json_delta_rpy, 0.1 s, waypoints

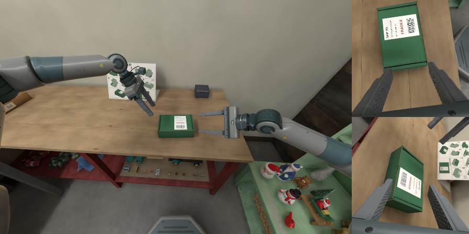R 539 -130 178, 45 74 -50, 74 0 67, 70. L 630 127 197, 0 -42 -91, -100 0 0, 70. Base. Head 0 43. Camera 138 -1 598, 73 0 -68, -1 -100 0

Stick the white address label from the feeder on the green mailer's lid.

{"done": true}
